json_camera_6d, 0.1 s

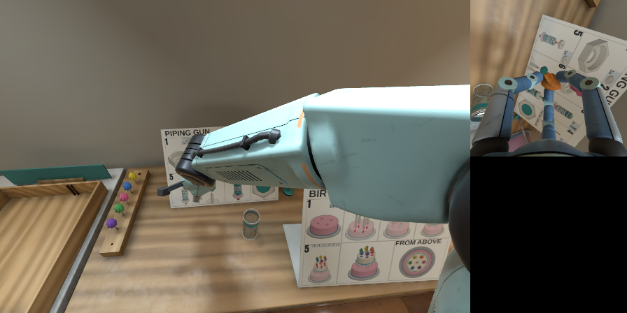R -112 81 576, -21 29 93, 6 -95 31, 24, tips 0 -19 147, 19 11 147, -16 10 146. Base. Head -6 42. Camera 1445, 0 -74 -67
{"arm": {"position": [-0.112, 0.081, 0.576], "rotation": [-0.976, -0.118, -0.185, 0.057, -0.950, 0.306], "gripper": 0.024, "thumb": [0.000, -0.019, 0.147], "index": [0.019, 0.011, 0.147], "middle": [-0.016, 0.010, 0.146]}, "base": [0.000, 0.000, 0.000], "head": [-0.098, 0.740]}

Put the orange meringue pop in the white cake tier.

{"arm": {"position": [-0.063, 0.057, 0.582], "rotation": [-0.981, -0.169, -0.091, 0.134, -0.943, 0.304], "gripper": 0.009, "thumb": [0.000, -0.007, 0.141], "index": [0.004, 0.001, 0.139], "middle": [-0.004, 0.003, 0.140]}, "base": [0.000, 0.000, 0.000], "head": [-0.098, 0.740]}
